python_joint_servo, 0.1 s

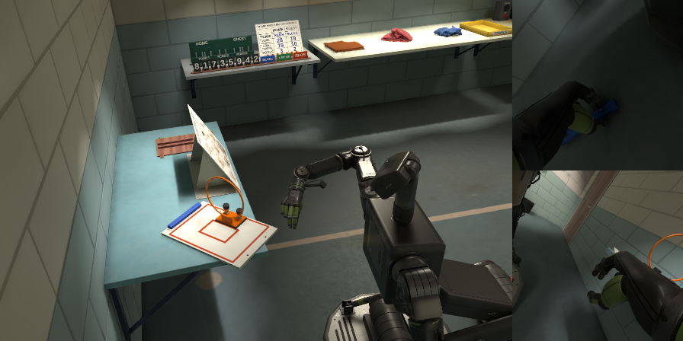R joints 77 99 -79 121 155 -50 -73, 339 -259 656, 17 50 -85, 31 79 53, 32, tips 15 23 124, 24 70 125, 6 70 125, -10 40 66, -21 39 59. L joints -6 36 -69 34 50 33 10, 132 391 16, -1 0 -100, -97 25 1, 20, tips 15 -30 125, 24 -68 126, 7 -63 126, -10 -40 66, -21 -39 60. Torso joints 10. Base. Camera 503 1108 1724, -2 -86 -51, -100 5 -6
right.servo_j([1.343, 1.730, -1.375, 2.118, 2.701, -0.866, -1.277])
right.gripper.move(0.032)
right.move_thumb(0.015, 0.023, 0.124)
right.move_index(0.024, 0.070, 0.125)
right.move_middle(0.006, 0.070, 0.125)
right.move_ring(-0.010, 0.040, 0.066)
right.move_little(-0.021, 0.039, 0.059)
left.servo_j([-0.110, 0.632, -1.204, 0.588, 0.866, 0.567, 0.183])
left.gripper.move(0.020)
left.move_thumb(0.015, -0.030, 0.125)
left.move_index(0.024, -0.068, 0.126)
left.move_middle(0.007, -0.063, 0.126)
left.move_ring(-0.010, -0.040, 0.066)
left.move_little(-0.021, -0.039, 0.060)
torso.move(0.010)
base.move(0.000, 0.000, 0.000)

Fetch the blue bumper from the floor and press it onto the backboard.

right.servo_j([1.344, 1.730, -1.375, 2.118, 2.701, -0.865, -1.276])
right.move_index(0.023, 0.070, 0.125)
left.servo_j([-0.108, 0.624, -1.210, 0.574, 0.863, 0.556, 0.185])
left.gripper.move(0.006)
left.move_thumb(0.015, -0.030, 0.124)
left.move_index(0.023, -0.059, 0.125)
left.move_middle(0.007, -0.063, 0.125)
left.move_little(-0.021, -0.040, 0.059)
